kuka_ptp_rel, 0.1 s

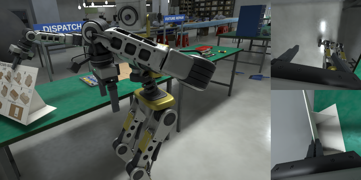R joints 101 47 -87 68 78 -72 84, 649 -346 291, 56 -3 -83, -73 -49 -48, 3. L joints 122 79 -94 114 111 -115 39, 320 362 303, -7 -2 -100, -1 -100 2, 110. Torso joints 383. Base. Camera 462 856 552, -39 -83 -40, -89 45 -4

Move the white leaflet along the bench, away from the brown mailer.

R: PTP_REL {A1 0.17, A2 -3.37, A3 -0.82, A4 -3.38, A5 -2.44, A6 -1.23, A7 4.95}
R: GRIP(3.8)
L: PTP_REL {A1 -0.01, A2 0.02, A3 -0.01, A4 -0.03, A5 -0.02, A6 0.01, A7 -0.05}
